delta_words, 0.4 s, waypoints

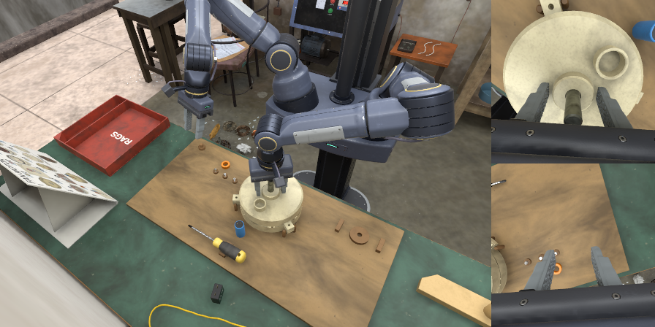R -201 628 701, -22 95 -20, -68 0 74, 46. L 25 718 531, 0 100 0, -99 0 -10, 62. Base. Camera 1673, -5 75 66, 100 7 0

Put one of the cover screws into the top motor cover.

R right 64 down 37 near 36 tipaway 1 ccw 7 close 25 L right 23 up 66 near 20 tipnear 1 cw 2 B500500500
